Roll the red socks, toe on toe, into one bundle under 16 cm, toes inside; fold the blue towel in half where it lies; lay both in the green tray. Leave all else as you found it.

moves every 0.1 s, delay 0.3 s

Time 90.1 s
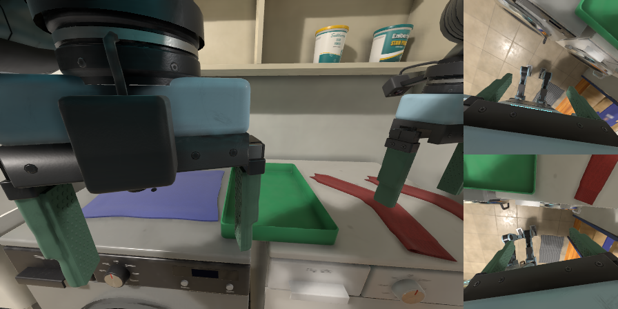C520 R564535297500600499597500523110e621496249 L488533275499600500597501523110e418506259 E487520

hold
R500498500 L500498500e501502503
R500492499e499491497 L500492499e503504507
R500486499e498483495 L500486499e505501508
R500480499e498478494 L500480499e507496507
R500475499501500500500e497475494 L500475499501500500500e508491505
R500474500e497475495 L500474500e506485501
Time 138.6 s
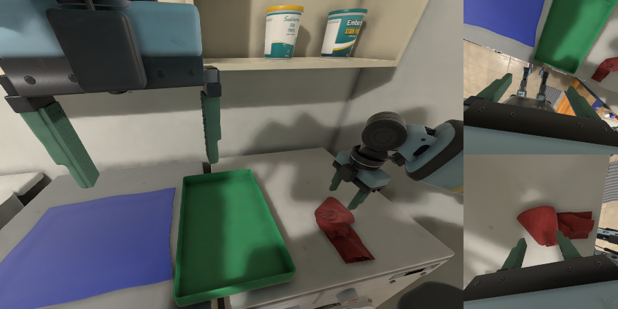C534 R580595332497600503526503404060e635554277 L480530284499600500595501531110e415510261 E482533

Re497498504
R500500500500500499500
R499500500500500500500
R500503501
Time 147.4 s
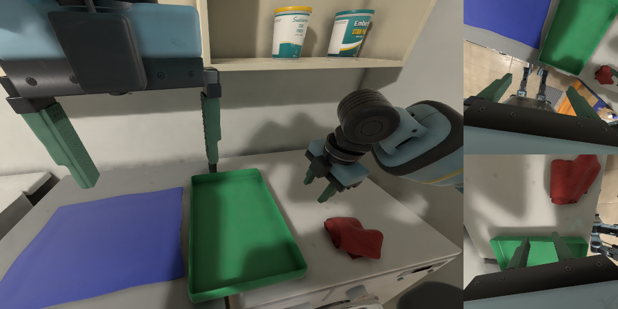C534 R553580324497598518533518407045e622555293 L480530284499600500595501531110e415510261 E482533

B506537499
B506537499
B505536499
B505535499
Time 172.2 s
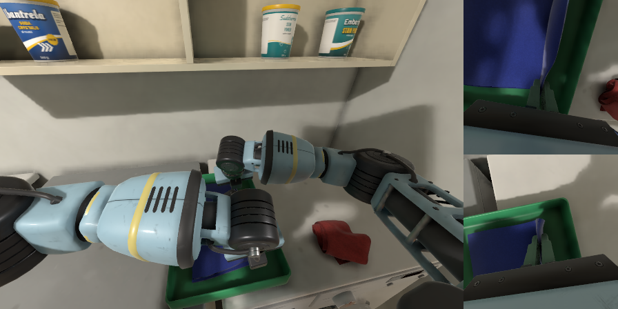C534 R503608357505590543597486517006e575558316 L513608301509596528598486517006e431545276 E482533

hold
hold
hold
hold
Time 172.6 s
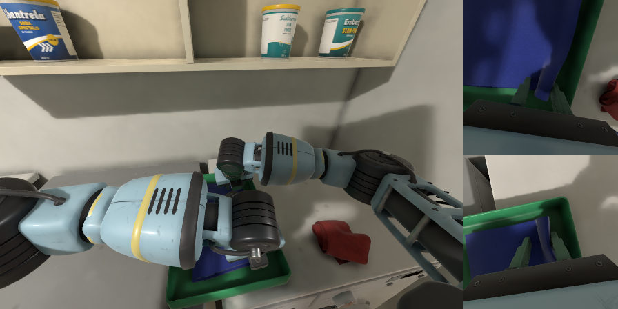C534 R503608358505590544598486517040e575559316 L513608301509596528597486517040e432546276 E482533

hold
R500494500 L500495500
R500488500 L500488500
R501479499500501501500 L499479500
R504474497500503501500e503484501 L497474499
R512470491498509503500e508483500 L490470498
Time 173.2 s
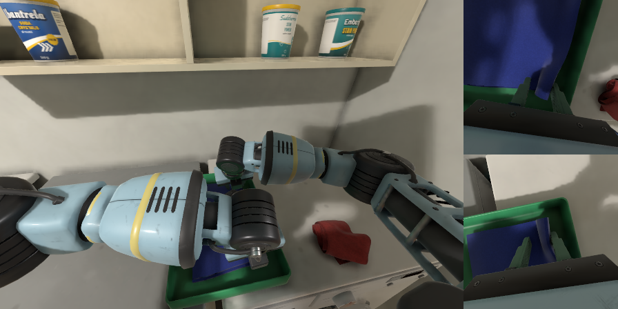C534 R503607358505590544597486517040e575559316 L513607301509596528597486517040e432545276 E482533

R522470484497517504500 L482471496
R533472476495526507500 L472472494
R541475470494533509514e531483493 L465474493
R545479467494536509500e539474489 L462477493
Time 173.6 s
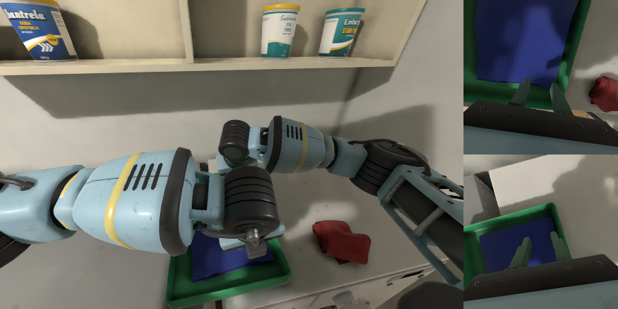C534 R507595355507591542599489508040e577553316 L510595301509596528597486517040e429540275 E482533

R547483466494537509522e541472485 L461480492500500501500
R548492464493536509500e544483481 L460483492499499503500
R549499463493535509518 L459487492499499504500
R550506463493533509500 L459490492499499504500
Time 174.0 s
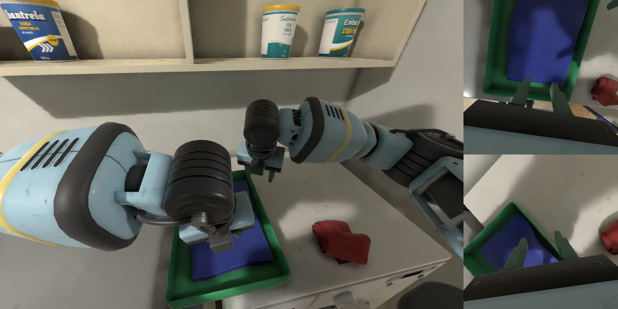C534 R524585343512594531592500462061e590546313 L495585298509596528597486517040e416534271 E482533

R549509464493533508518 L458492492499498504500e470493479
R549509464493533508500 L458492492499498505500e472491478
R549509464494532508510 L459492492499498505500
R547509465494531508500 L460492493499498505500
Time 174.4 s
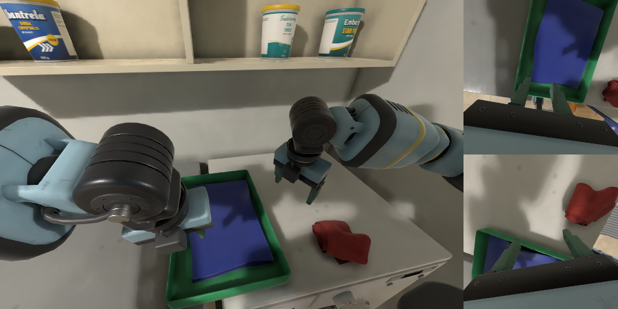C534 R542584329512598518567505426086e610543303 L480580295505596527598490518040e402531263 E482533

R542508468494529507500 L463494493498499504500
R532506476496522506500 L472495494499499503500
R521504485498514504500 L482497497500499502500
R511502493498507501500 L491499499
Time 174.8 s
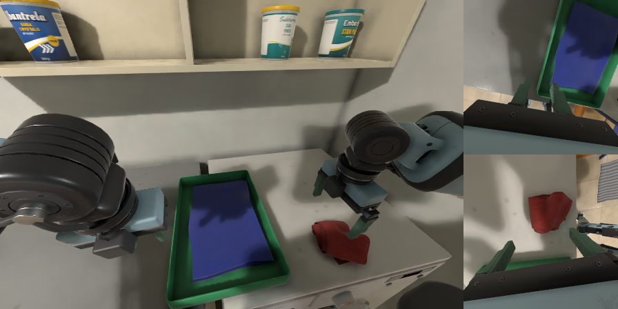C534 R565589313504600504519503402110e631547284 L460576291497596526598497522040e390529254 E482533

R503501498499502500500
L499500500
R500500500
R500502500
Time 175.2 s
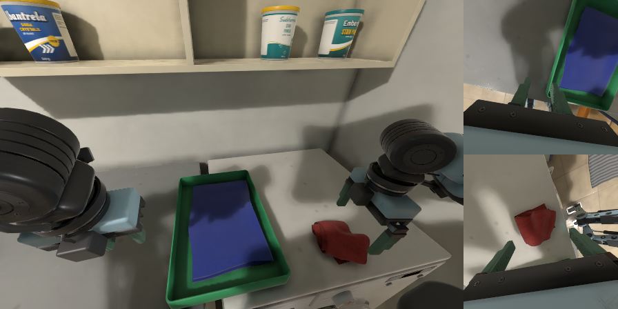C534 R572590307500600500501500400110e639547270 L453575290495596526597499522040e384529248 E482533

R501516503
R502531505
R503537506
R503535506
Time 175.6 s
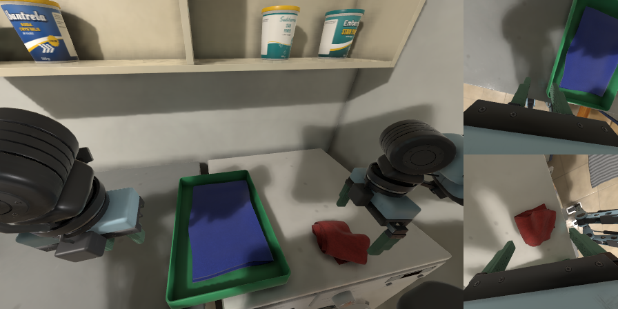C534 R572591307500600500501500400110e640547270 L453575290494596526597500523040e384529248 E482533

R503530505500500499500
R502525504
R501518503
R501512502
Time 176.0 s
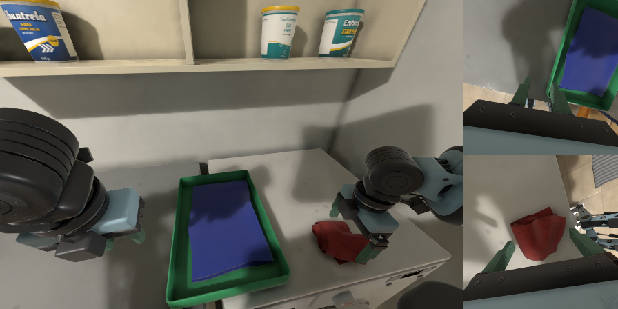C534 R574606309500600500501500400110e640549269 L453575290494596526597500523040e384529248 E482533

R501507501
R500503500
R500502500
hold
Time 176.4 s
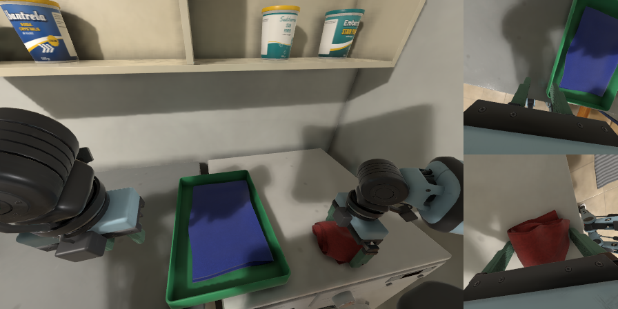C534 R574614310501600500501500400110e639551270 L453575290494596526597500523040e384529248 E482533

R500502500
R500502500500500500490
R500502501500500500490
R500501501500500500490
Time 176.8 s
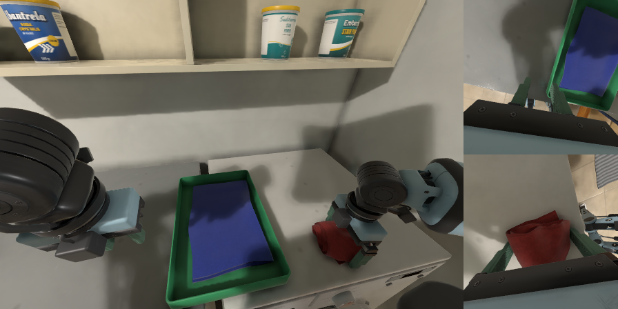C534 R574614310500600500501500400110e639551270 L453575290494596526597500523040e384529248 E482533

R500501501500500500490
R500502501500500500490
R500502501500500500490
R500502501500500500490
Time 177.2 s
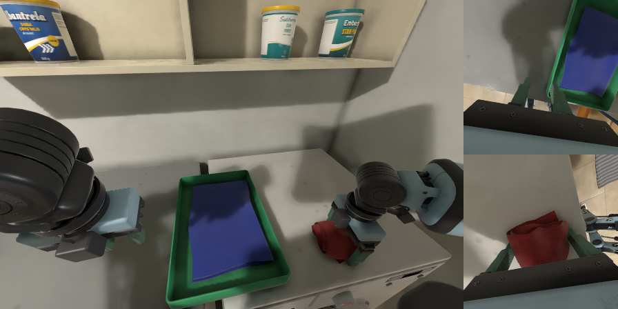C534 R574615311500600500501500400092e639551270 L453575290494596526597500523040e384529248 E482533

R500502503500500500490
R500502503501500500490
R501502502501500500490
R500502502501501500490
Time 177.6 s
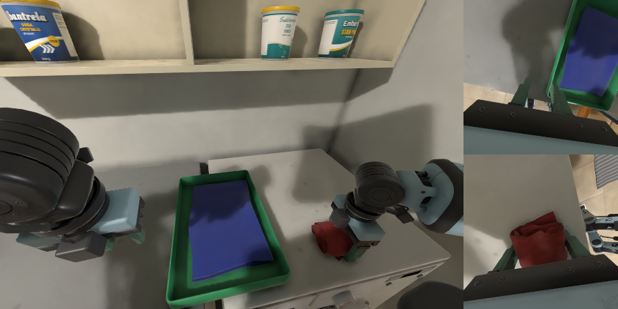C534 R574615311500600499501499400080e639551271 L453575290494596526597500523040e384529248 E482533

R500502502500501500490
R500501502501500500490
R500501501501500500490
R500501500500500500490
